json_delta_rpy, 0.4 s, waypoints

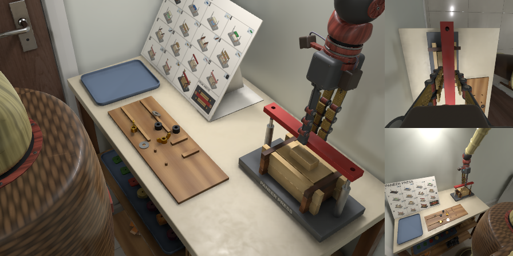R 626 -39 174, -14 -2 -99, -98 -15 14, 30. Camera 140 -510 732, 32 69 -66, 91 -42 0

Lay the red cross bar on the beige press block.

{"arm": {"position": {"x": 0.4, "y": 0.9, "z": -3.9}, "rotation": {"roll": -1.2, "pitch": 1.0, "yaw": 0.0}, "grip": 0.17}}
